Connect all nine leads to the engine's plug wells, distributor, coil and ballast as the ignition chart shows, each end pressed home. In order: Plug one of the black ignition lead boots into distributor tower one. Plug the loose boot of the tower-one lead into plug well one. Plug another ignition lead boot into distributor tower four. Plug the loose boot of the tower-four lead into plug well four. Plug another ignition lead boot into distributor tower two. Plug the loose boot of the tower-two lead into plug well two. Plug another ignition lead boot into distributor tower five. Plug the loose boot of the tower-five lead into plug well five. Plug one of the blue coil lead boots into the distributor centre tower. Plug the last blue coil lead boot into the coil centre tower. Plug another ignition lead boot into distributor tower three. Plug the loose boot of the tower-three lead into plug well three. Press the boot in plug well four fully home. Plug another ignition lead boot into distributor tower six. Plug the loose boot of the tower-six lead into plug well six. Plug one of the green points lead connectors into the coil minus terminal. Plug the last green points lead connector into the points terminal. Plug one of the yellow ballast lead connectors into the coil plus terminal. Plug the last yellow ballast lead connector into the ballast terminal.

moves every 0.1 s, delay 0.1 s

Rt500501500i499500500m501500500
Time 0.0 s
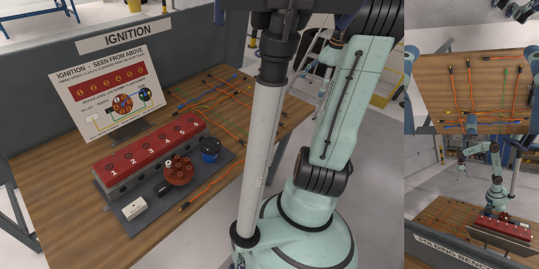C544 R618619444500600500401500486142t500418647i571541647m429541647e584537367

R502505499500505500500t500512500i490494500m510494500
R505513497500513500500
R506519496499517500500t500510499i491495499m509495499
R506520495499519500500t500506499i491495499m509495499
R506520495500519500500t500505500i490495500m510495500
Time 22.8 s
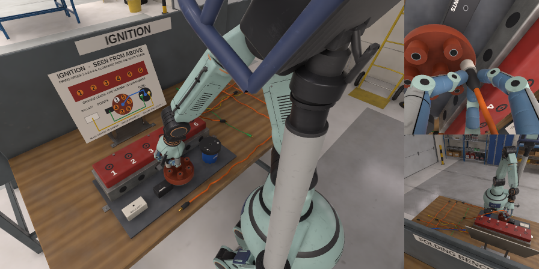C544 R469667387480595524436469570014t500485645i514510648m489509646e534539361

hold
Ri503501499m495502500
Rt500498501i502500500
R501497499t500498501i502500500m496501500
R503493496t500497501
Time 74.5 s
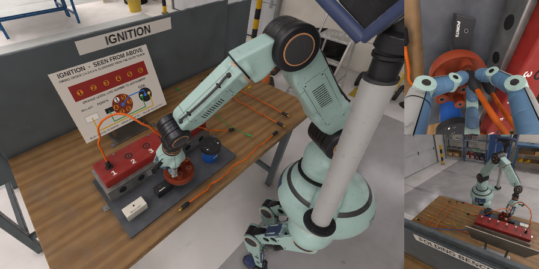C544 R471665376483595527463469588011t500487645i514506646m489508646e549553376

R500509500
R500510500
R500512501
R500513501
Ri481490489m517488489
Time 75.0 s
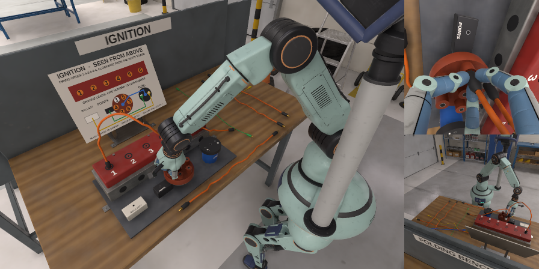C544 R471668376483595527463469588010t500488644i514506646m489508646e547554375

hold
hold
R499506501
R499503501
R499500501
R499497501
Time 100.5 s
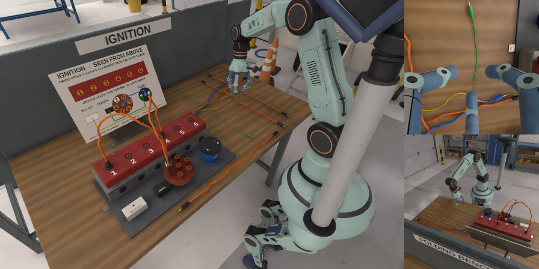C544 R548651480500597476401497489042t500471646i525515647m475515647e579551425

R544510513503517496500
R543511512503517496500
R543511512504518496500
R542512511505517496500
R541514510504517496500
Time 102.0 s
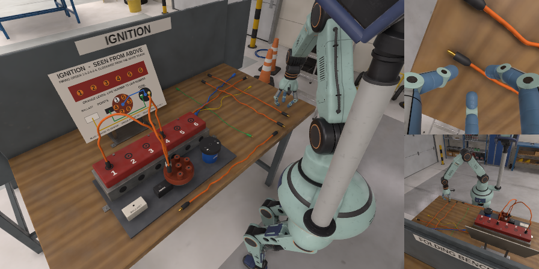C544 R611681494503600496431505573042t500471646i525515647m475515647e600554437

R504515497
hold
R500500499
hold
hold
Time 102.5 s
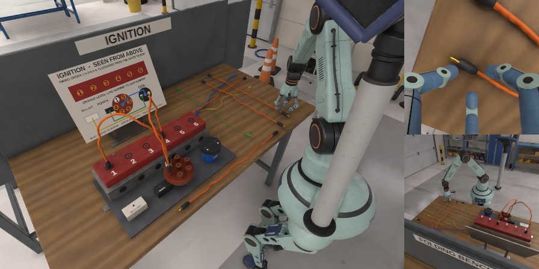C544 R613686492503600496432505574042t500471646i525515647m475515647e601557440

hold
R500499500
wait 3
R501506497501501500500
R502513495
R502513495
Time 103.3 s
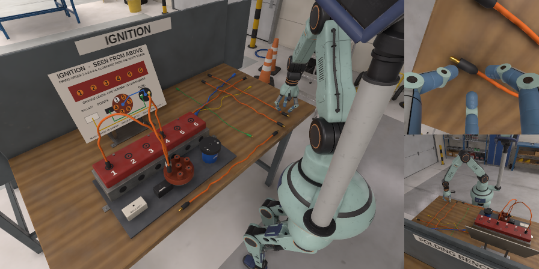C544 R613688492503600497433504574042t500471646i525515647m475515647e601558441

R502510496
R502508497
R502506498
R501504499
Rt500499501
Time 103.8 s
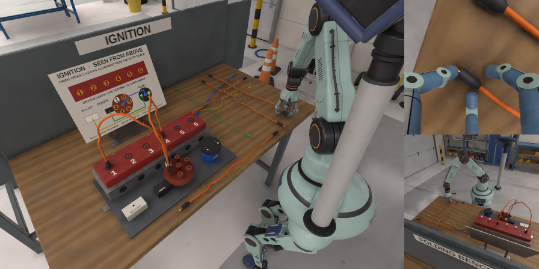C544 R614692490503600497433504574042t500471646i525515647m475515647e602559443

hold
Rt500499501
hold
hold
hold
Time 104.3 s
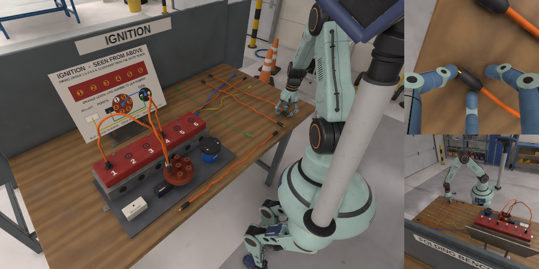C544 R614692490503600497433504574042t500470647i525515647m475515647e602559443

hold
Ri497498501m503498501
hold
Ri497498501m503498501
Ri496498501m504497501
Ri496497500m505497500
Ri495497499m506497499
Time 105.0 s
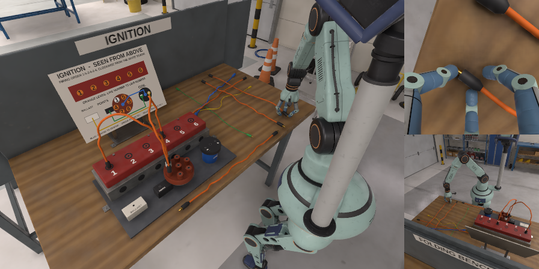C544 R614693490503600497433504574036t500471647i521513648m479512648e602559443

Ri494496499m506496499
Ri494497499m505497499
Rm503498499
Rm502499499
Ri497498499m503498498
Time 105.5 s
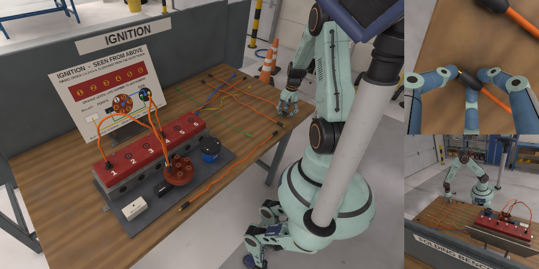C544 R614693490503600497433504574026t500471647i515509647m485508647e602559443

Ri496497498m505498498
R499501500499500499500i495496498m505498498
R498501501494500496500m505498498
R498501502490500491500i494498498m506498498
R498500503488500489500i494499498
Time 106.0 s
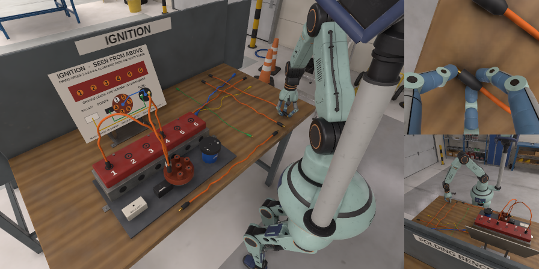C544 R614693490508599491433512574025t500470647i514507647m486507647e601561444

R498500502487500489500i494501498m506500498
R498500502487500488500i494502498m506501498
R498500502488500488500
R498500503488500488500
R498501502487500488500i499499499m500500499
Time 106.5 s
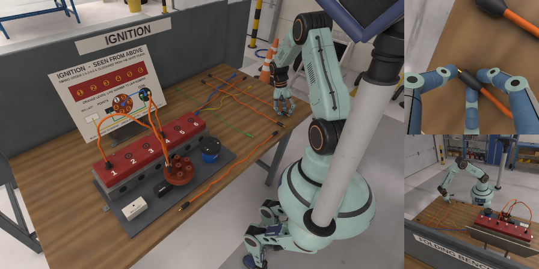C544 R614692491531589466441546566025t500470647i514509647m487508647e593573453

R498501502487500488500m500499499
R498501502487500488500
R499501502487500488500m502498499
R498501502487500488500m504499499
R498501501487500489500i499500500m505499499
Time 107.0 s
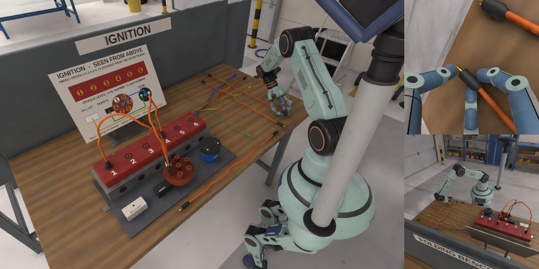C544 R613692491549569446454573551025t500470647i514508647m486507646e588589462

R499502501487500489500
R499502501487500488500
R499501501488500489500
R499501500493500493500
R500501500
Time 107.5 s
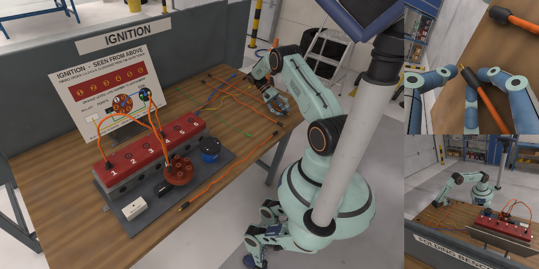C544 R613691492559546434470589534025t500470647i515508648m488507646e585607467

hold
hold
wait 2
R501501500
hold
hold
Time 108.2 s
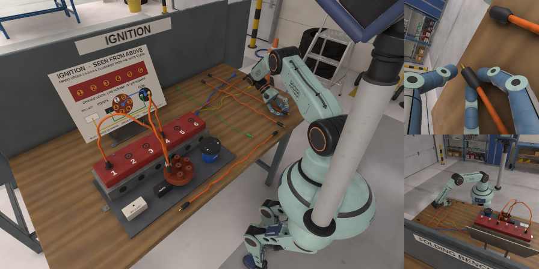C544 R613692492560546434470589534025t500470647i515508648m488507646e585607467

hold
Rt500503501i495499499m501500500
Rm502500501
Rt500504501i495499499
Rt500505500i494499498m505499499
Rt500506499i493498497
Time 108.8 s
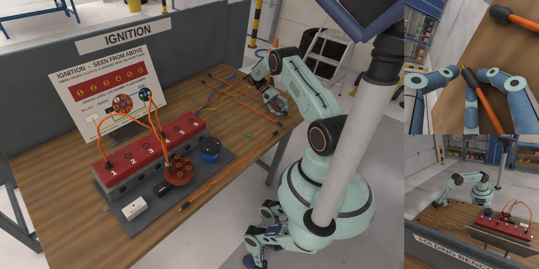C544 R613692492560546434470589534022t500473648i514508648m486507648e585607467

Rt500506499m505500498
hold
hold
hold
R500491500t500506500i499499500m503498499
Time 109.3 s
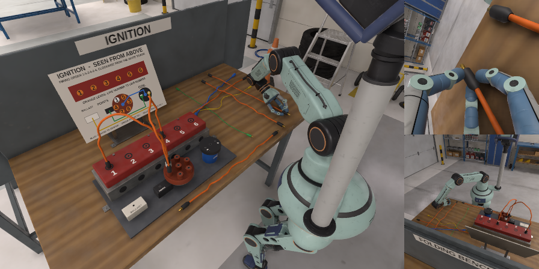C544 R613692492560546434470589534017t500481647i513507647m487508648e585607467

R500481500
R500469501501501500500t500502499i497498499m505497498
R499459502503503500500t500505496i488494493m513493493
R499452503505506500500t500511493i481490488m519489488
R499447503508508501500t500515493i478489486m522488486
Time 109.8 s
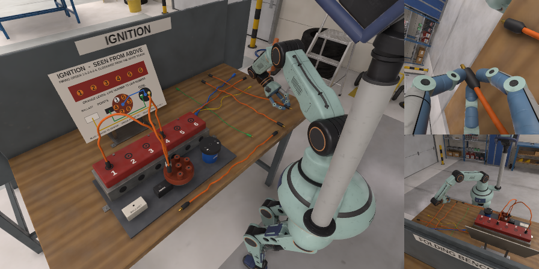C544 R613679492558547434470588537015t500483647i513507647m487507648e585597465

R499446501509509501500t500513494
R499444499510510501500
R499444498511510501500m522489486
R499444496511510501500
R499446494511509501500i479490487m522490486
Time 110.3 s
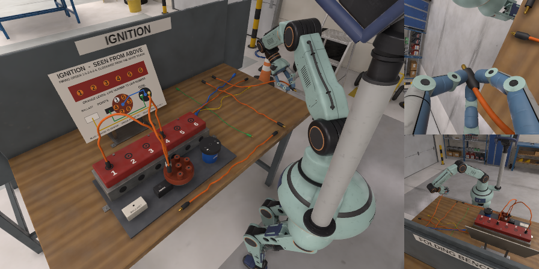C544 R612649492546561435476579557012t500485646i512506646m488506647e590575455

R499446492512509501500
R499445490513509501500
R499445489513509501500
R498446487514509501500i478491487
R498447484515508500500
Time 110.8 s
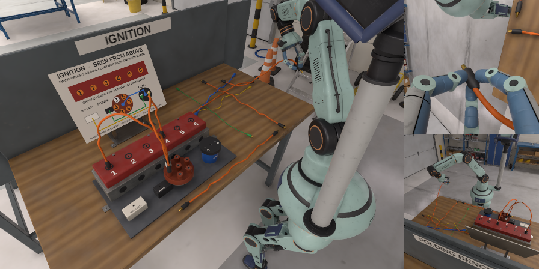C544 R611617487533578446488560579012t500485646i513506647m488507647e595552433

R497448481516507500500
R495448480516507500500
R492450477517506500500
R488453475517506500500
R482458471516506500500
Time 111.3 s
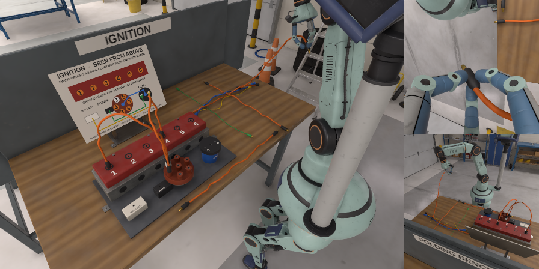C544 R608592478528590467498535594012t500485645i513507647m488507647e595541412

R476463468515506500500t500511495i477492487m522490487
R469472466511505500500
R466482468507503500500
R478491481503502501500
R492497494
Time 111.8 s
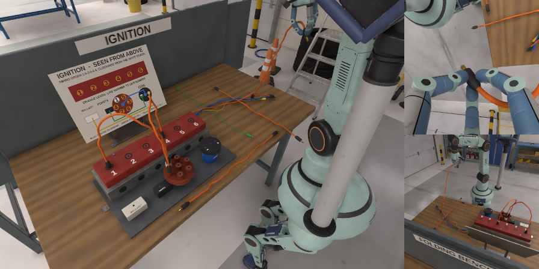C544 R592574460527596488507510599012t500486645i513508647m488508647e596534386

hold
Rt500509495i476491485m523490486
hold
hold
hold
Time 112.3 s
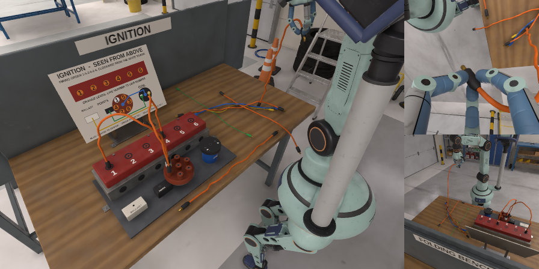C544 R592574459526596487507511599012t500486645i513508647m489508647e596534386

hold
hold
R499499500
R499499500501500500500t501508497i475492485m523490486
R500500500
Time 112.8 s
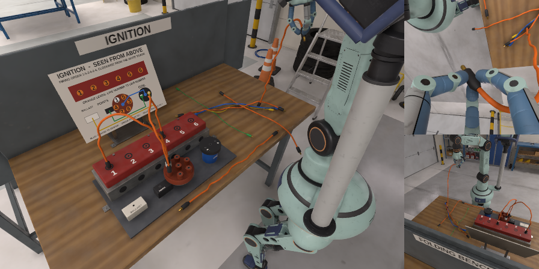C544 R592574460526596487507511599012t500486645i513508647m489508647e596534386

hold
hold
hold
hold
hold
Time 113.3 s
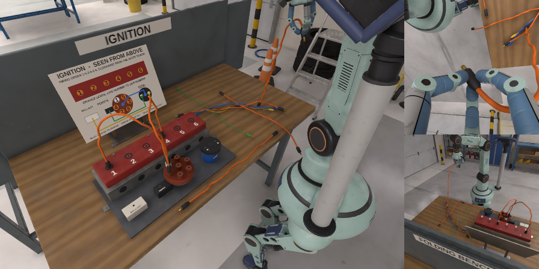C544 R592574460526596488507511599012t500486645i512508647m488508647e596534386

hold
hold
hold
hold
R481501486t501507497i474492484
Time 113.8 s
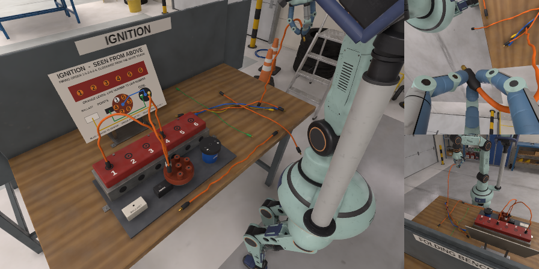C544 R592574460526596488507511599012t500486645i512508647m488508647e596534386

R463502472500500499500
R455505466499499498500
R455509467498498498500
R456513470497496499500
R456516471498494499500
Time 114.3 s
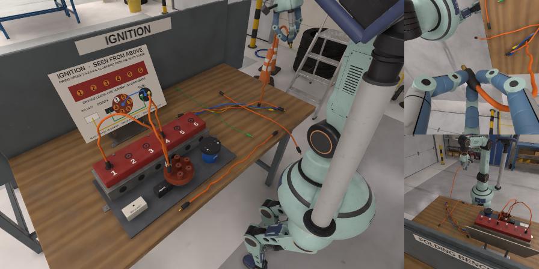C544 R572577445530595487505512599012t500486645i512508647m488508648e599534381

R456519472499492500500
R455520472500491501500t501506497m524491485
R456522473501490502500
R456523473502489504500
R457523472502489505500
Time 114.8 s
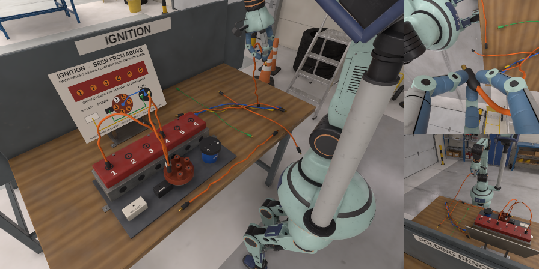C544 R551587432532594492491512599012t500486645i512508647m488508648e598534384

R458523472503489506500
R459524472503488506500
R460525470503488507500
R461525469503488508500t501506498m525492485
R463525469504488508500
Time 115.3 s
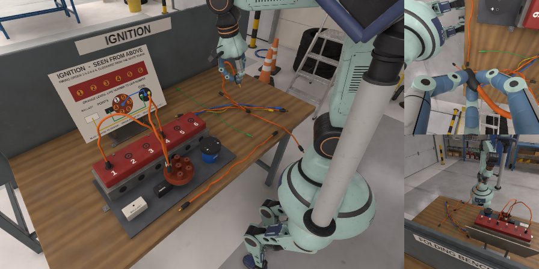C544 R528600417525597504469504595012t500486645i512508647m488508648e594535386

R464526468505488508500
R464527467505488509500
R465528467505488509500
R466529467506488510500
R468531468507488510500
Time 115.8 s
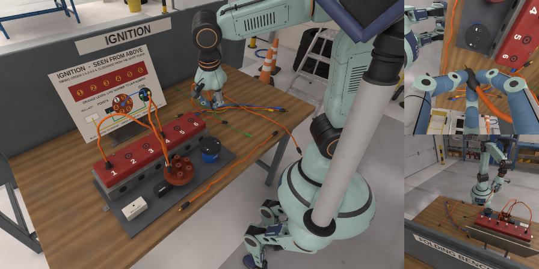C544 R506616399507598519447488584012t500486646i512508647m488508648e585536386

R469532468507488511500
R470533468506487511500
R471535467506486511500
R475536468505487511500
R478538469504487510500
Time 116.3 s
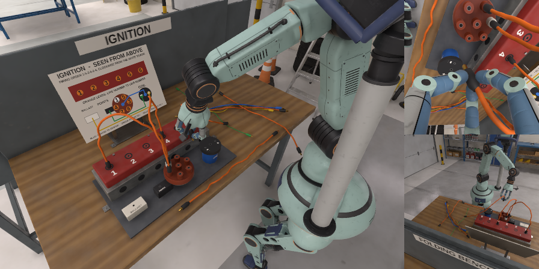C544 R489634382483594530434466567012t500486646i512508647m488508648e575539381

R483542475502489508500
R487544483501491505500t501505498i475491484m526493485
R492539492500495503500
R496531499t501505498
R499517502499499501500
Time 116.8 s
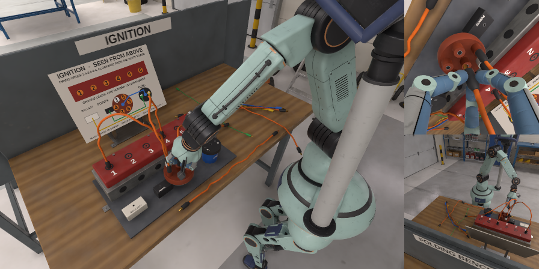C544 R481654372470590530429458556012t500485646i511508646m488507648e564543376

hold
R500500500t501506497
Rt501506497
hold
Rt501505498
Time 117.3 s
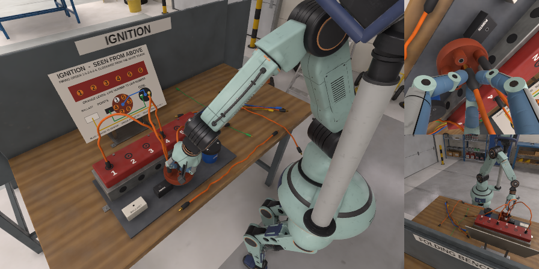C544 R481658372469590529428457555012t500485646i511508646m488507648e562545376

Rt501505498
Rt501505498
hold
R500501500
R501504500502500500500
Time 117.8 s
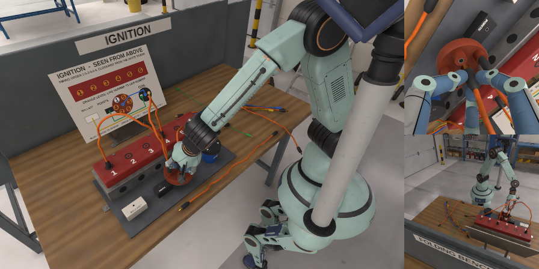C544 R481658372469590529428457555012t500485646i511508646m488507648e562545376

R501506500504500500500
R500507500504500499500
R500506500503500500500
R501505501502500500500m526493484
R501505500
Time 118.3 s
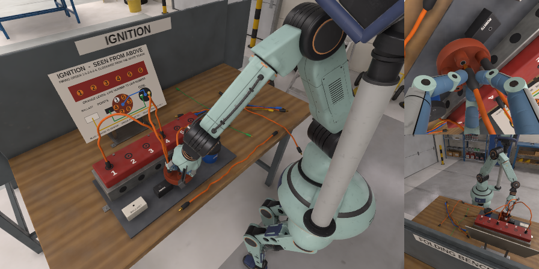C544 R481661373469589534428455553012t500485646i511508646m488507648e559546374

R500505500
R500505500
R500506500
R500507500
R500508500
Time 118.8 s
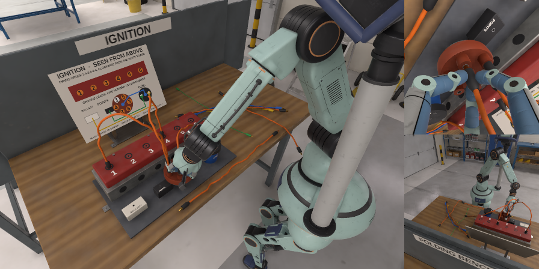C544 R481663373469589535428455553012t500485646i511508646m488507647e558547374

R500509501
R500509501
R501511500i476491485
R500512500
R500512501
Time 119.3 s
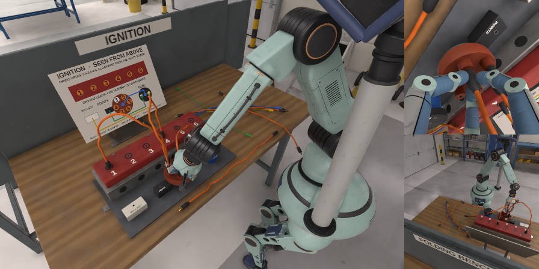C544 R481666373469589535428454553012t500486645i511509646m488508647e556548373

Rt500511494i482486488m522486486
Rm521484486
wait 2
R500504501
R500502501
R500500501
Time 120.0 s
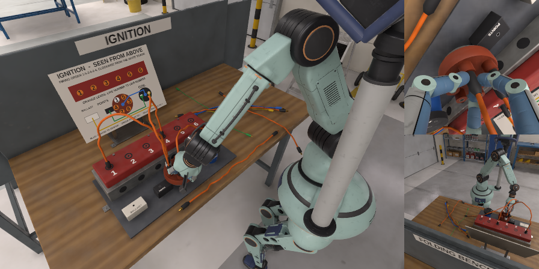C544 R481668373469589535428454553012t500488644i509512646m489511647e555549373

R500498500
Ri483486489m520486487
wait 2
Rt500506497i491493495m510493494
R501500500t500500499i500500499m500499500
Rt500498500i502501500m498501500
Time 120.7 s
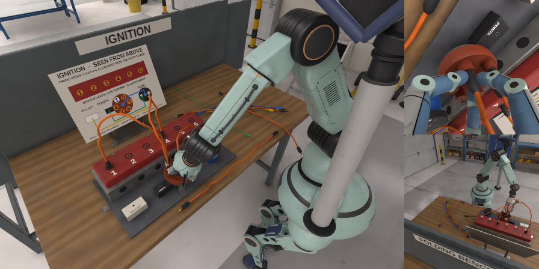C544 R481667373469589534428455553013t500486645i510510646m489510648e555549373

Rt500496500i503502499m497502499
Rt500493501i506502500m492503499
Rt500494501i507501500m492502499
Rt500498501i506499500m495500499
Rt500500501i503499500m499499500
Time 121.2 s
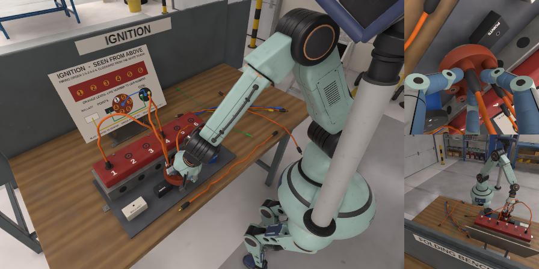C544 R481667373469589535428455553027t500478646i517513646m481513647e556549373

R501498499t500500501
R504494496
R508489493m500499500
R511484490
R512480488
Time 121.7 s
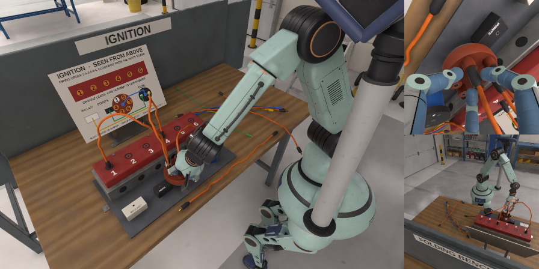C544 R484663370469589535428455553028t500478647i519512646m481511647e560546373

R512479487
R510485490i500499501
R505494496
hold
R499500500
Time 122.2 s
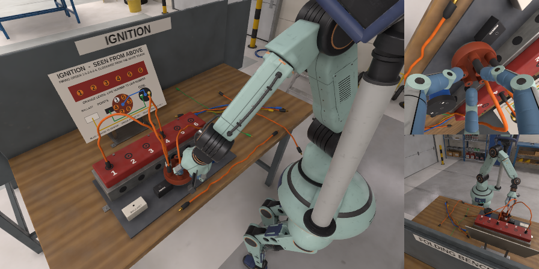C544 R488656366469589534428455553028t500478647i519511647m481511647e565543373

hold
R504494497500499498500t500492500i507504500m494504500
R511483493499497495500
R515478497498495492500m495503500
R516483509498491488500
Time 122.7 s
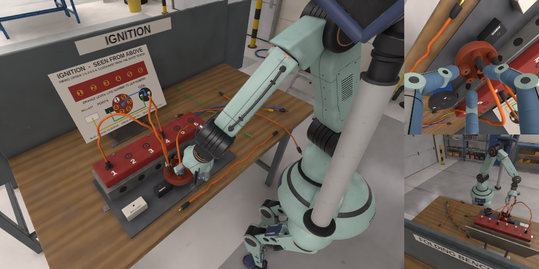C544 R491651364473590533424459551040t500471647i524514647m476514647e568542374

R515491522498488487500
R514497532497487487500
R515501540497486488500
R516503545497485489500
R518504548496484490500
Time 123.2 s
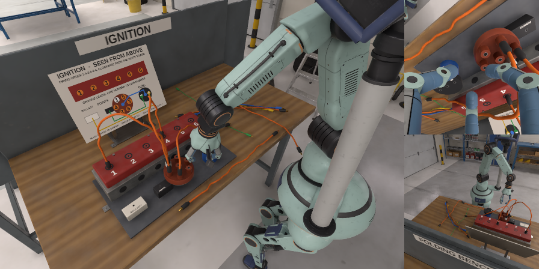C544 R500649379487597523407480532043t500470647i526515647m475515647e576538381

R520505550496483491500
R522506550497483493500
R524507550498483494500
R525507549498483495500
R526508548498483495500
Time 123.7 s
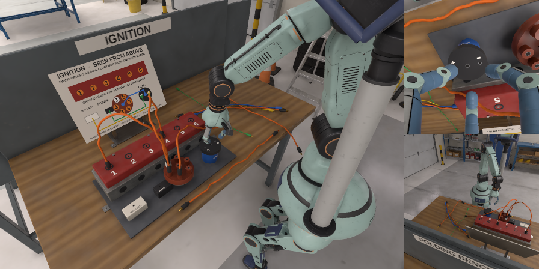C544 R513652406495599513400495502043t500470647i526515647m475515647e583537388

R527509548499484496500
R529509548499484496500
R530510547499484496500
R528510547499484496500
R528511547499483496500
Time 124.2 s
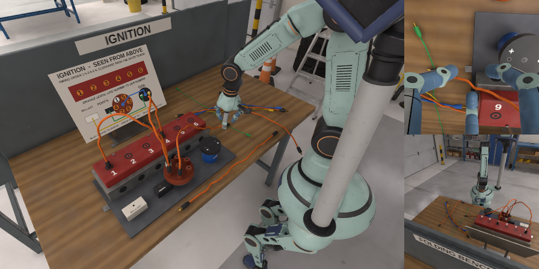C544 R530657435499600506405501469043t500470647i526515647m475515647e584538394

R528511547499483496500
R529511547499483497500
R529511547498483498500
R529512546498483499500
R530512544498484500500
